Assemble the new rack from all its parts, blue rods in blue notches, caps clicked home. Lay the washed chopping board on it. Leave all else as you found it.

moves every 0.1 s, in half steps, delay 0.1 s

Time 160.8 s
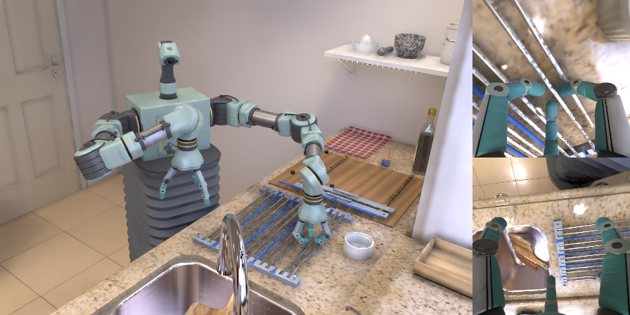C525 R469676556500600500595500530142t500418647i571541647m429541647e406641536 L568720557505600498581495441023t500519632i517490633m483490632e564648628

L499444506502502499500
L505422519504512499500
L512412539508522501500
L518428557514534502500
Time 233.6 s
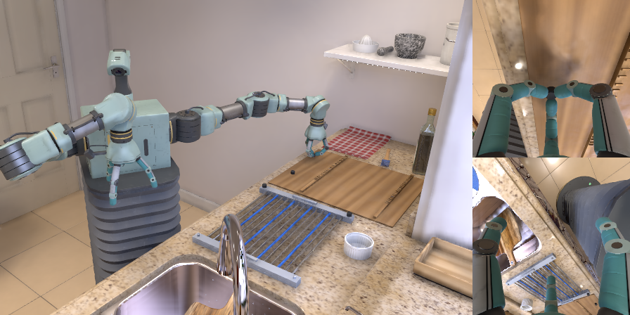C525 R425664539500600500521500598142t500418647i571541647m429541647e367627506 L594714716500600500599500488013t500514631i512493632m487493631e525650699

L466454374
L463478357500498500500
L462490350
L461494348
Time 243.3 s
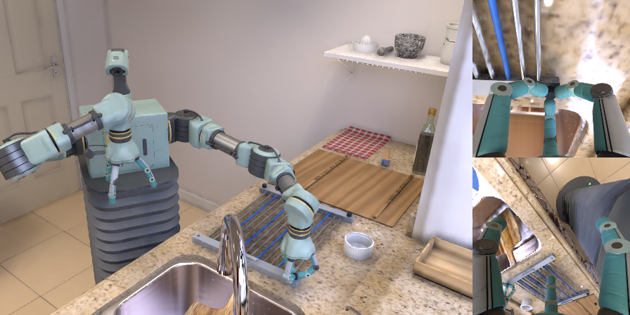C525 R425664540500600500521500598142t500418647i571541647m429541647e368627506 L548717507500600500600500497013t500514630i515494631m490491630e527658575

L497496502
hold
hold
hold
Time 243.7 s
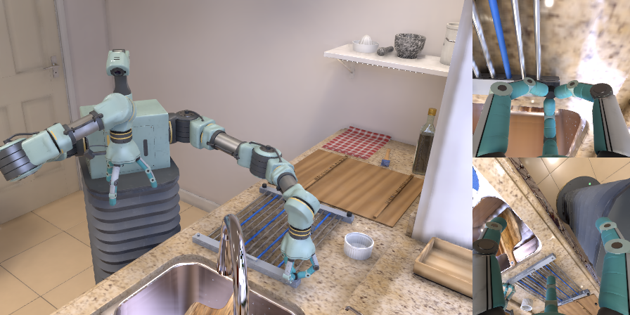C525 R425664539500600500521500598142t500418647i571541647m429541647e368627506 L548717507500600500600500497013t500514631i515495631m491491631e528657575

Lt500486490i478510483m517512484
Lt500495497i492504495m506505495
Lt500501500i500500501m499500500
Lt500502500i502499500m498499500
Lt500504500i503498500m497498500
Lt500504500i503498500m497498500
Lt500507501i505495500m493497501
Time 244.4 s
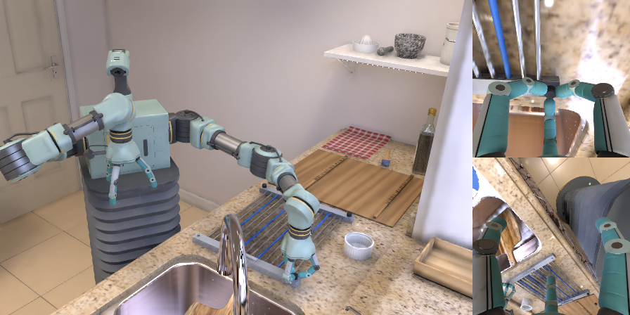C525 R425664539500600500521500598142t500418647i571541647m429541647e368627506 L548717507500600500600500496017t500516631i517494632m489490631e528657575

Lt500505501i503496500m493498501
Li501497500m494499501
hold
L496492505i499499501
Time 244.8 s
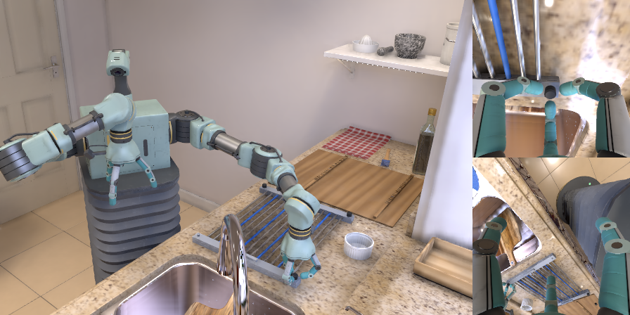C525 R425664539500600500521500598142t500418647i571541647m429541647e368627506 L548717507500600500600500496029t500522632i521490632m482488632e528657575

L496470505
L499444511
L503428543
L505430582
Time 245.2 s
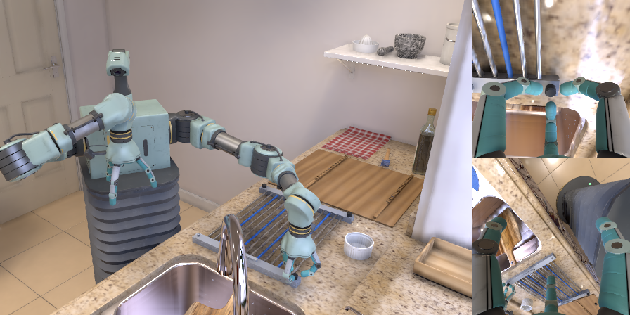C525 R425664539500600500521500598142t500418647i571541647m429541647e368627506 L548714507500600500600500496030t500523632i520489633m481488632e529656576

L512448620500502500500
L514470643
L516486655
L515494657501502502500
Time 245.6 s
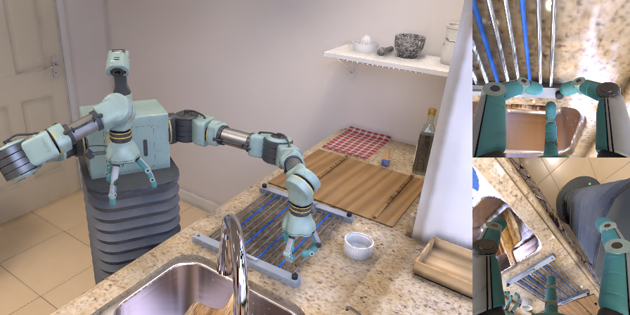C525 R425664539500600500521500598142t500418647i571541647m429541647e368627506 L550706521500600500600500496030t500523632i520489633m481488632e540652591

L514496659
L514496659
L514496659500502500500
L515498657500504500500
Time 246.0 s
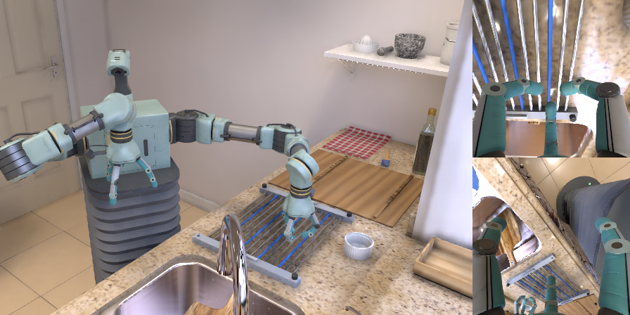C525 R425664539500600500521500598142t500418647i571541647m429541647e368627506 L552705544500600500600500495030t500523632i520489633m481488632e549653615

L515496657
L515496657
L515496657
L514498656501502502500
